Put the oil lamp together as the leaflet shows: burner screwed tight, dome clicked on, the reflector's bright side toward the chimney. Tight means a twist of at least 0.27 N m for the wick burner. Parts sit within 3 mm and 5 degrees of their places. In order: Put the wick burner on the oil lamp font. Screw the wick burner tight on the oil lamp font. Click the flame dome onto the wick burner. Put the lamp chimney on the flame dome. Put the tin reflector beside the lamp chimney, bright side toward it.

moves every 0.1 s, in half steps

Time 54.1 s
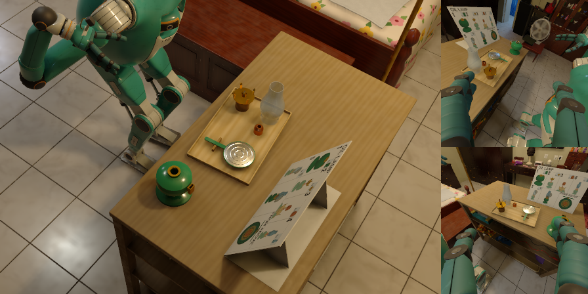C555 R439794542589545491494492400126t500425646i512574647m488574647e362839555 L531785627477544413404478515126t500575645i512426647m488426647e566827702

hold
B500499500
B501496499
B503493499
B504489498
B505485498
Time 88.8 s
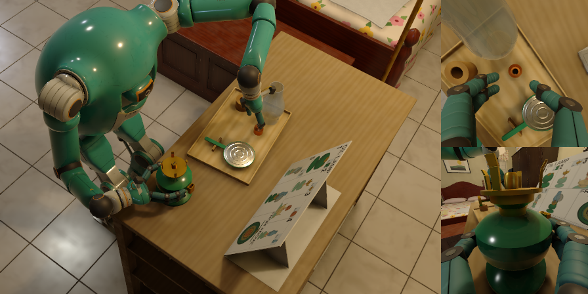C555 R485853465587507548548500413108t500436646i512561648m488560648e395883491 L553849528522597509537500407050t500534645i512467646m488467646e553783596

hold
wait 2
Rt500521502m500481502 L503516501502500496500
L506534501503498491500
L508546502503498491500e503516486
L509546503503498491500e501514484
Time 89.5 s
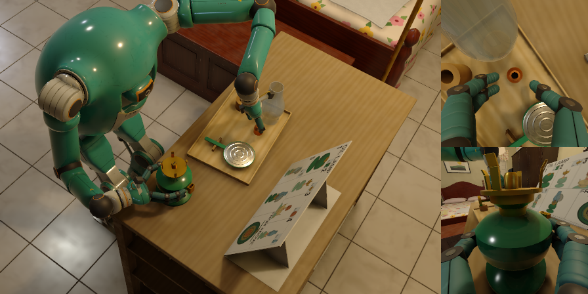C555 R485853465587507548548500413108t500436646i512561648m488560648e395883491 L555857528527595511538500407050t500534645i512467646m488467646e553785593

L511540505
L511534505501500497500t500496500i500504500m500504500
L508526504t500489500i500511500m500511500
L507520503t500489500i500511500m500512500
L503512501t500489500i500511500m500512500
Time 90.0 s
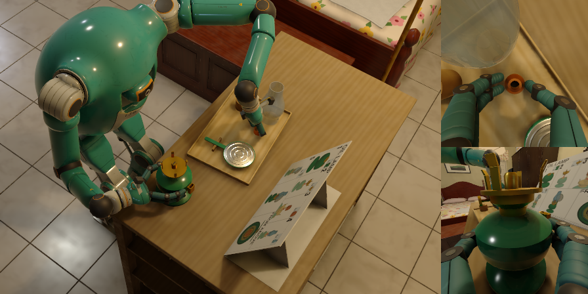C555 R485853465587507548548500413108t500436646i512561648m488560648e395882491 L558864529529595512538500408031t500524645i512476646m488477646e553789593

L500504500t500498500i500501500m500501500
Lt500493498i500505499m500505499
Lt500484494i500512496m500512496
Lt500475489i500519493m500519493
Lt500477490
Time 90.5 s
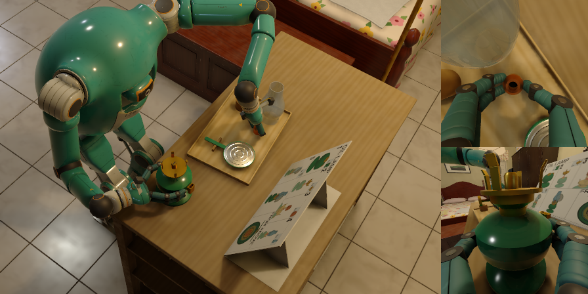C555 R485853465587507548548500413108t500436646i512561648m488560648e395882491 L557864529529595512538500408024t500520644i512479646m488479646e553789592

L500496500t500477490i500519493m500520493
L500476500
L498452497
L484426484
L468412471
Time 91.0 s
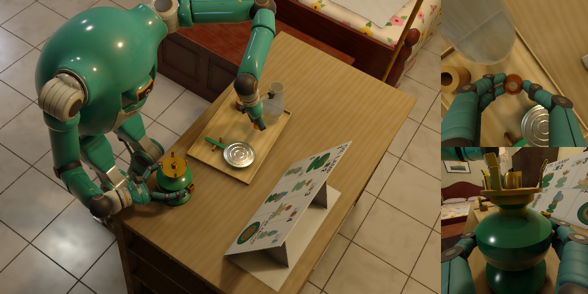C555 R485853465587507548548500413108t500436646i512561648m488560648e395882491 L555852527530595512538500408024t500520644i512479646m488479646e553785592

L452412455501506502500
L444420446503516505500e486456444
L443426445505534511500
L447430447506550515500
L450438452507562517500
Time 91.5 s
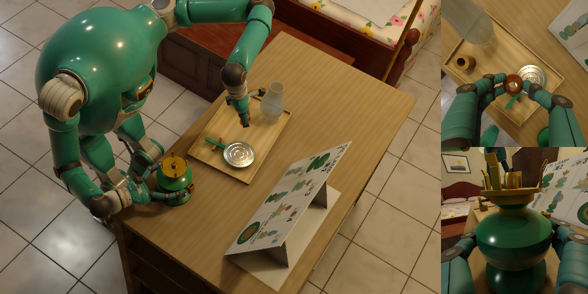C555 R485853465587507548548500413108t500436646i512561648m488560648e395882491 L540831512524597507509505401024t500520644i512479646m488479646e549774580

Rm500482501 L452444455505568518500
L451450453505574518500
L451456453502576518500
L450464452499578516500
L448468453497580514500
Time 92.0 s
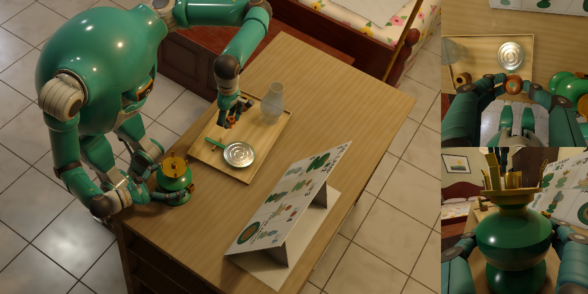C555 R485853465587507548549500413108t500436646i512561648m488560648e395882491 L526819499511599497441504419024t500520644i512479646m488479646e546772571

L447474454495582511500e489502466
L446480452492582510500e489504466
L444486451491580508500e487506463
L443490449488580508500
L440498451486580505500
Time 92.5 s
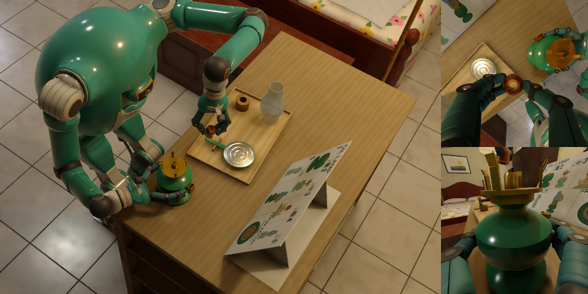C555 R485853465587507548549500413108t500436646i512561648m488560648e395883491 L511815486496599486402494483024t500520644i512479646m488479646e543774561

L439502450485578503500
L437508446484574501500
L434514446481570501500
L433518449483562500500
L439516450484552499500
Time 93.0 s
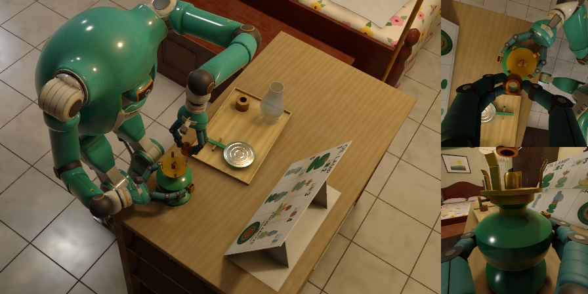C555 R485853465587507548549500413108t500436646i512561648m488560648e395882491 L493818471484596477411496546024t500520644i512479646m488479646e538780549

L451512461487536499500
L469510475492520498500
L484506487496510501500
L493502493
hold
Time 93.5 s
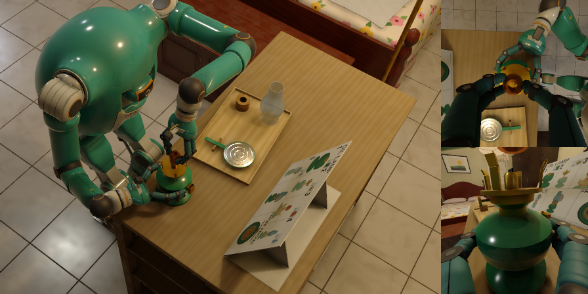C555 R485853465587507548549500413108t500436646i512561648m488560648e395882491 L487819466481595475419499559024t500520644i512479646m488479646e534783543

hold
hold
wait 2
L495516503501500497500
L492532506501500494500
L493534505501500494500
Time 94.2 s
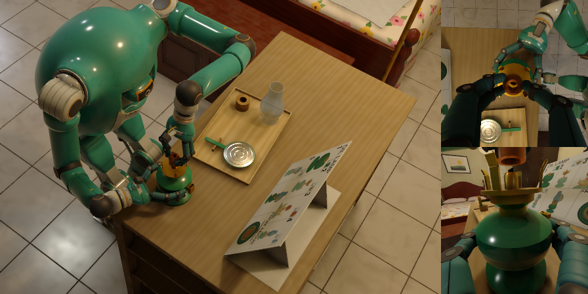C555 R485853465587507548549500413108t500436646i512561648m488560648e395882491 L486824467484595475419501558024t500520644i512479646m488479646e534784543

L497526502
L500522500
L500522500
L500522500
L498522501
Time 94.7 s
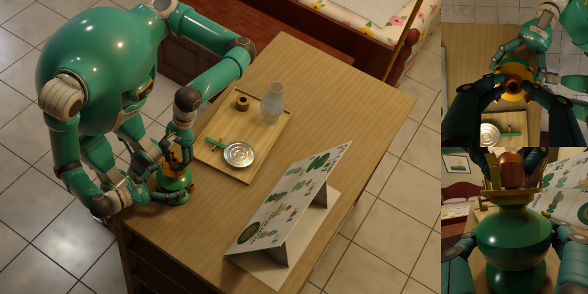C555 R485853465587507549549500413108t500436646i512561648m488560648e395882491 L486830467484596475419502558024t500520644i512479646m488479646e535787543

L498522501
L500526500502500499500
hold
hold
L500510500
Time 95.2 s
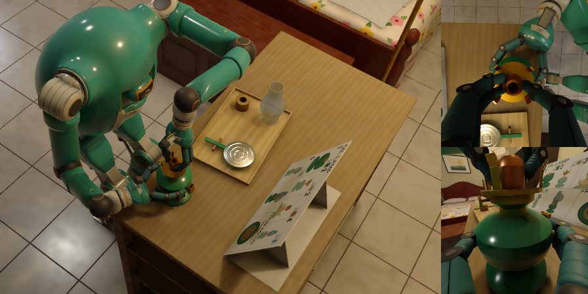C555 R485853465587507549549500413108t500436646i512561648m488561648e395882491 L486830467485596474419503558023t500520644i512479645m488479646e535788543

L498500501
L497496499
R500498500 L499494498
L500494500
L498494501
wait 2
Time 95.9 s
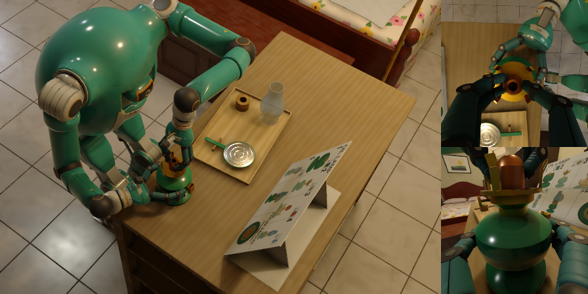C555 R485853465587507549549500413108t500435646i512561648m488560648e395883491 L486830467485596476419502558024t500520644i512479646m488479646e535787543

L500494500t500482493i500514496m500514495
Rt500523502i500482501 L500490500t500494498i500505499m500505499
L501472504t500501500i500499500m500499500
L506450508500498500500t500502500i500498500m500498500
L520436525502488499500t500503500i500497500m500497500
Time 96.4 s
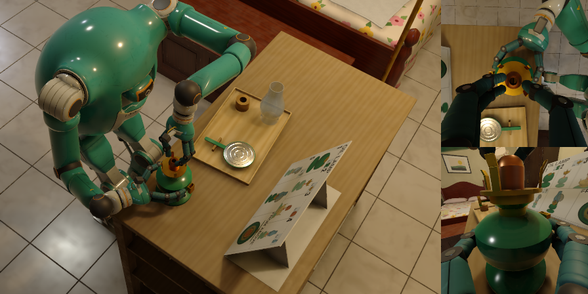C555 R485853465587507549549500413108t500435646i512561647m488560648e395882491 L487822468485596475418502557026t500521645i512478646m488478646e534784543

L537440543503478498500t500505500i500496500m500496500
L555462562504468499500t500513501i500488500m500488500
L568486575506462498500t500519501i500482500m500482500e543478577
L574498580505458497500e543484584
L573500578504454495500t500510500
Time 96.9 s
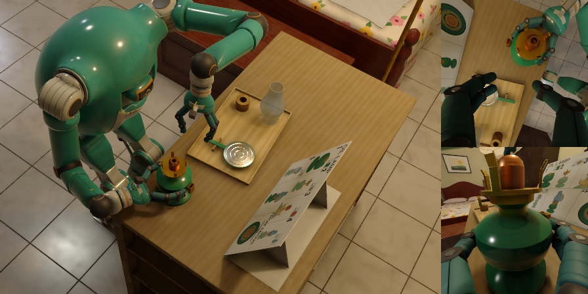C555 R485853465587507549549500413108t500436646i512561647m488560648e395882491 L504815486496597475404503527062t500540646i512461646m488461647e543777560

L570502578503452498500i500496500
L568496575502450496500
L568500575499448496500t500501500
L568500575499446496500
L568498575498446497500
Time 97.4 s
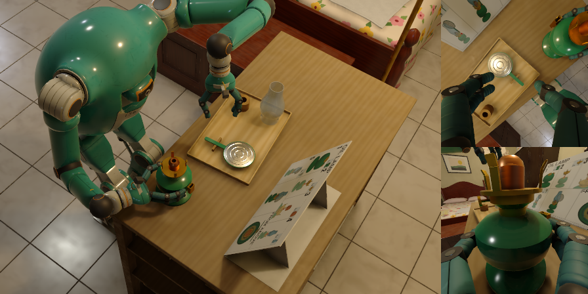C555 R485853465587507549549500413108t500435646i512561647m488560648e395882491 L523815507511597476403505478067t500543646i512459646m488458647e550775583

L567500573497446495500e504488587
L568500575494448495500
L568498575491450494500
L569498576491450494500
L569500576491452497500
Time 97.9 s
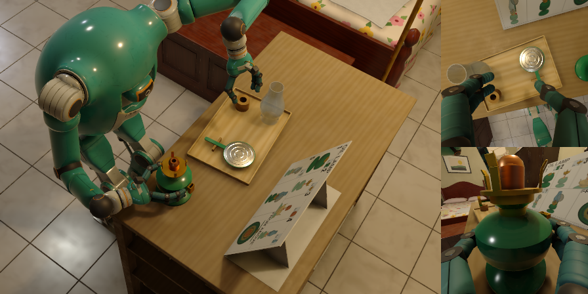C555 R485853465587507549549500413108t500435646i512561647m488560648e395883491 L542815528526594478425506434067t500543646i512459646m488458647e549774608

L572500577489456495500
L572500577489460495500
L568500575491466497500
L561502568493472497500e465494573
L547508543495482496500
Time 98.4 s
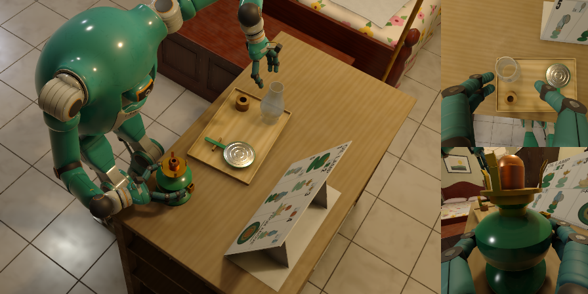C555 R485853465587507549549500413108t500435646i512561647m488560648e395882491 L560815547536591480450501413067t500543646i512459646m488458647e541775631

L530516519496490498500
L513518505499494498500
L506508501
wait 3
L500500500
hold
hold
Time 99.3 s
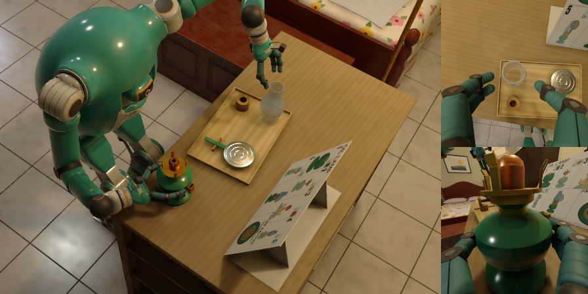C555 R485853465587507549549500413108t500435646i512561647m488560648e395882491 L563818548538591480453500412067t500543646i512459646m488458647e540776634

L509520499
L519540496
L522548493
Ri500482502m500484502 L520546491t500496500i500504500m500504500
L516540491t500488500i500512500m500512500
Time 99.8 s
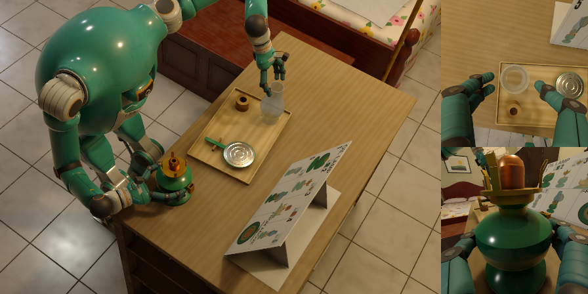C555 R485853465587507549549500413108t500435646i512561647m488560648e395882491 L567827547537591480453500412066t500542646i512459646m488459647e542779633

L511528495t500488500i500512500m500512500
L506514498t500488500i500512500m500512500
Lt500498500i500499500m500500499
L500502500t500494498i500502499m500503499
Lt500487496i500507498m500508498
Lt500483495i500512497m500513497
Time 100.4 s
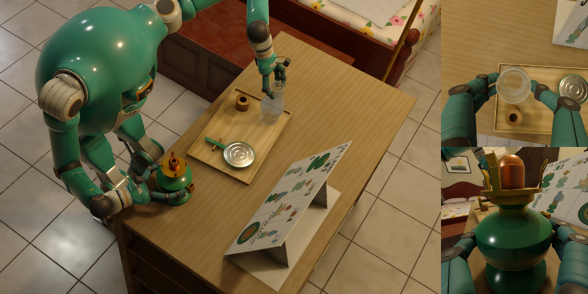C555 R485853465587507549549500413108t500436646i512561647m488560648e395882491 L569831546538591480453500412046t500531645i512469646m488468646e542780632

hold
L500498500t500483496i500514497m500516497
L500476500m500515497
L499450498500504500500
L492418491501508502500
L483398482501512502500
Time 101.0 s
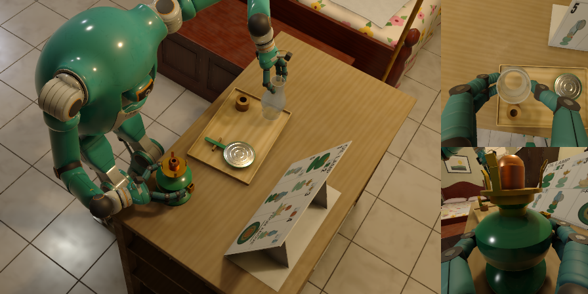C555 R485853465587507549549500413108t500436646i512561647m488560648e395882491 L568821545536591480450500413045t500531645i512470646m488469646e542778631

L467396467501518502500e510472462
L450408452502522503500e514468449
L437424439502524503500
L428440430502526503500
L425454425501528502500
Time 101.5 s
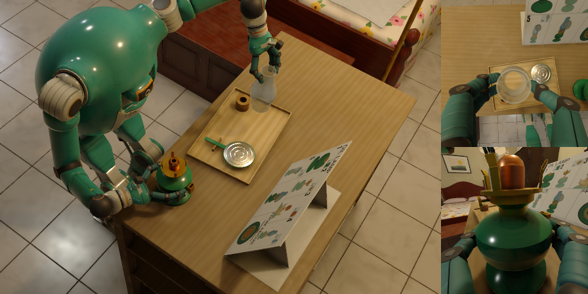C555 R485853465587507549549500413108t500436646i512561647m488560648e395882491 L554798532529592474434500425045t500531645i512470646m488469646e546770616

L421460423501528502500
L419464424501528502500
L421466423500530500500e497472417
L420470422498532501500e490472415
L418476423498532501500e487478414
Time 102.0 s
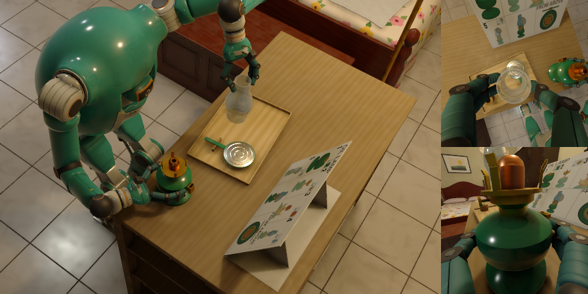C555 R485853465587507549549500413108t500436646i512561647m488560648e395882491 L532789510521592468416500447045t500531645i512470646m488469646e547764593

L417480421498530501500e483480415
L417482421497530499500
L417488421497528499500
L416490419497526499500
L415494418496524501500
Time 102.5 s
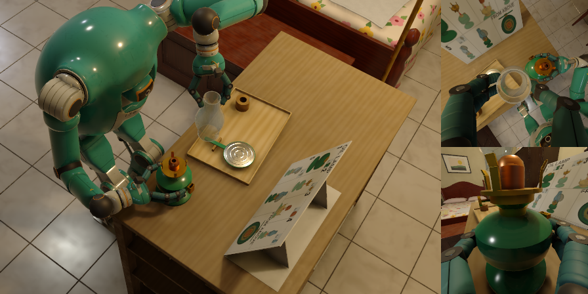C555 R485853465587507549549500413108t500436646i512561647m488560648e395882491 L509785488511592463404500471045t500531645i512470646m488469646e540759568

L416498419494524499500
L421498423496520498500
L425498430497516499500
L445498448497510499500
L465498466497506499500
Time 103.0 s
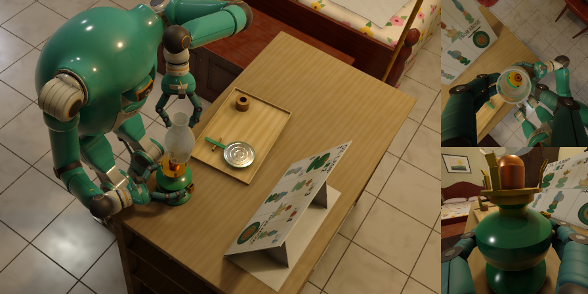C555 R485853465587507549549500413108t500436646i512561647m488560648e395882491 L489784469505591459401500488045t500531645i512470646m488469646e528758549

L481498484
L491498494
hold
L500500500
hold
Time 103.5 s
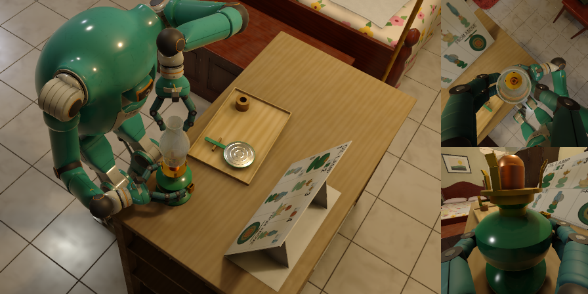C555 R485853465587507549549500413108t500436646i512561647m488560648e395882491 L486784466505591458401500489045t500531645i512470646m488469646e526757546

hold
hold
L498516501
L497532499501500502500
L497536499503500501500
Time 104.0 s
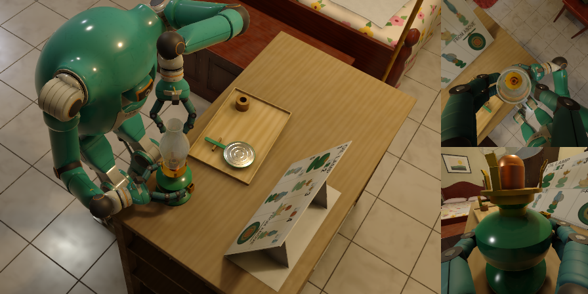C555 R485853465587507549549500413108t500436646i512561647m488560648e395882491 L486788466505591459401500488045t500531645i512470646m488469646e527759546

L498530501
L498526501
L500522500
L500522500
L500520500
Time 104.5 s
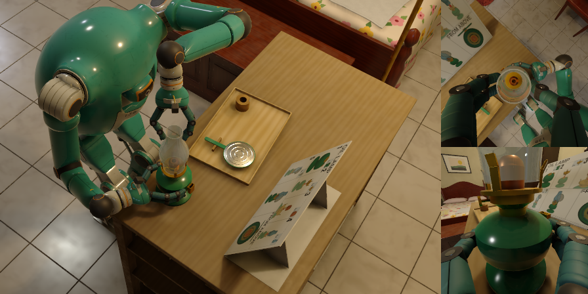C555 R485853465587507549549500413108t500436646i512561647m488560648e395882491 L486795466505591459401500489045t500531645i512470646m488469646e528763546

L501512502
hold
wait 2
Rt500512502i500491501m500492501 Lt500491498i500506499m500507499
R499500498t500501500i500500501m500500501 L500496500t500499500i500501500m500501500
R496500498t500498500i500502500m500502500 L498480504t500501500i500498500m500498500
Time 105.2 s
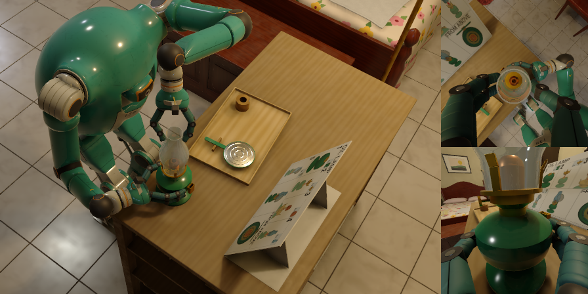C555 R485853465587507549549500413110t500435646i512562647m488561648e395882491 L486796467505591459401500488046t500532645i512470646m488468646e529763546

R494498495t500497500i500503500m500503500 L500460510t500502500i500497500m500497500
R483496490t500497500i500503500m500503500 L508440529503500501500t500503500i500496500m500496500e497468521
R470494484t500493500i500508500m500508500 L519444545508502502500t500509500i500492500m500493500e504466531
R456492479t500494500 L531492556510502500500t500516500i500485500m500485500
R449490472t500497500i500505499m500505499 L545550562513500501500t500522500i500478500m500478500
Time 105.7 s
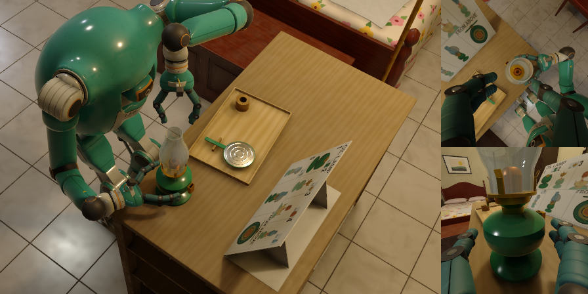C555 R478852461587507549549500413126t500427645i512570647m488569648e391882489 L489787476504593463401500490063t500541646i512461646m488460647e531758552

R447492468m500502499 L552580559516500501500t500526500i500476500m500476500
R448490470t500506500i500497499m500498499 L553582556516502501500t500520500i500480500m500480500
R457490476t500513500i500489500m500489500 L557582551517502500500i500486500
R468494481t500512500i500488500m500489500 L562580545518500502500t500506500i500493500
R483496490t500510500i500488500m500489500 L571578536518500502500m500498500
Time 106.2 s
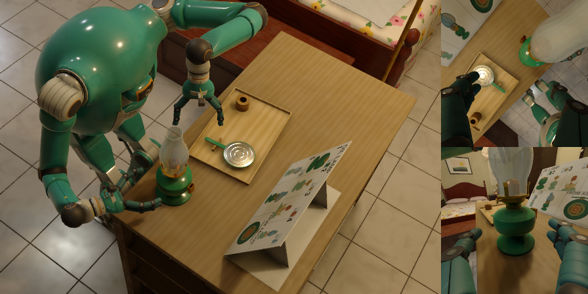C555 R466849454587507549549500413107t500437646i512562647m488562647e383879484 L505809491503597477400500490117t500568646i512433647m488433647e543771564

Rt500506500i500489500m500490500 L576576530518502502500t500501500
R500500500t500505500i500488500m500489500 L582574524517502500500
Rt500505500i500488500m500489500 L584570520517500500500
Rt500506500i500488500m500489500 L585570517516500501500
Rt500507500i500488500m500489500 L583570516513500501500
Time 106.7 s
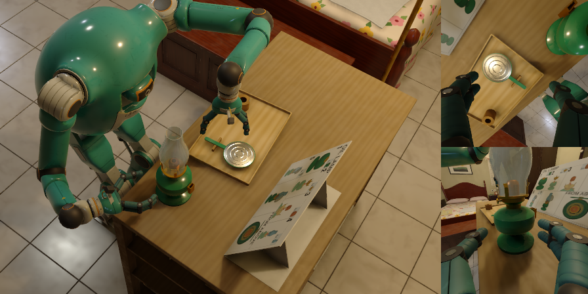C555 R465849454587507549549500413083t500446646i512545647m488547647e383879484 L527829497501600493400500491119t500569646i512432647m488433647e549783572

Rt500508500i500488500m500489500 L572570514512502499500
Rt500509500i500488500m500488500 L558564511509502499500
Rt500509500i500488500m500488500 L533552506504500499500
Rt500509500i500488500m500488500 L514536503
Rt500511500i500493500m500488500 L503520501502500499500
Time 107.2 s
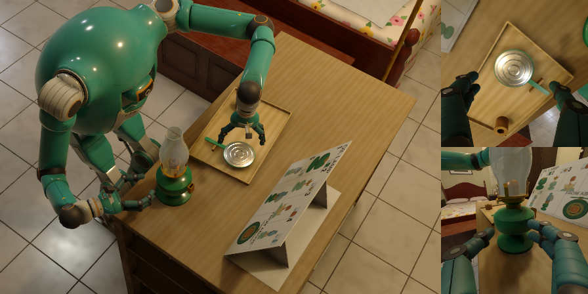C555 R465849454587507549549500413053t500459646i512528647m488530647e383879484 L540844500500600500400500492119t500569646i512432647m488433647e551791574

Rt500512500i500495500m500494500 L500510500
Rt500512500i500496500m500495500
Rt500512500
Rt500505499i500494499m500494499
Rt500504500i500499500m500499500
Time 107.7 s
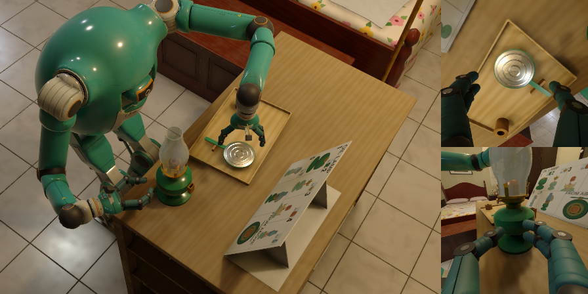C555 R465849454587507549549500413029t500475646i512521647m488521647e383879484 L540846500501600500400501492119t500569646i512432647m488433647e551792574

Rt500503500
Rm500501500
hold
hold
L500520500500494500500e501502502
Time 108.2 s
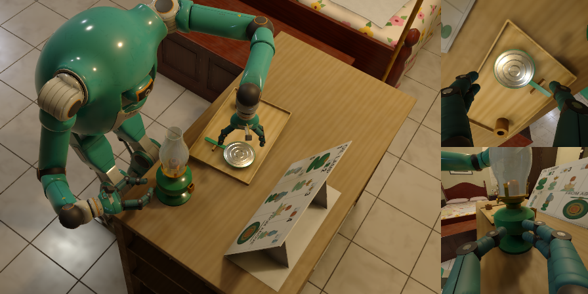C555 R465849454587507549549500413026t500478646i512521647m488521647e383879484 L540846500501600500400501491119t500569646i512432647m488433647e551792574

L501540502500488500500
L501554502500484500500
L501558502500484500500
L500554500
L500542500
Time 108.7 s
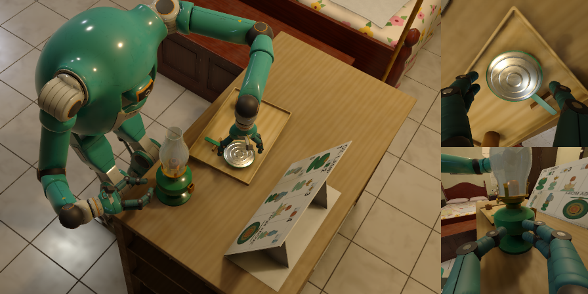C555 R465849454587507549549500413026t500478646i512521647m488521647e383880484 L540860500501600501402501480119t500569646i512432647m488433647e551797574

L500532500
L500526500
L500514500
hold
hold
L500500500t500491500i500508500m500508500
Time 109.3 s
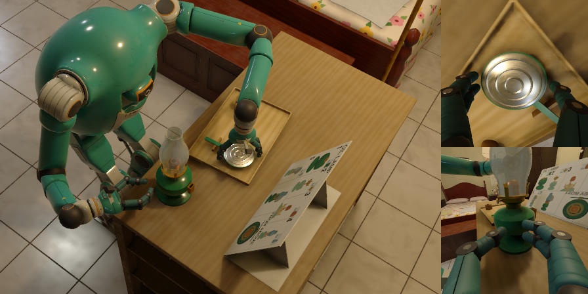C555 R465849454587507549549500413026t500478646i512521647m488521647e383880484 L540864500501600501402501481119t500568646i512433647m488433647e551800573

Lt500493500i500501500m500501500
Lt500495501i500503501m500503501
Lt500500499i500504500m500504500
Li500504500m500504500
Lt500499499i500503499m500503499
Lt500502500i500503500m500497500
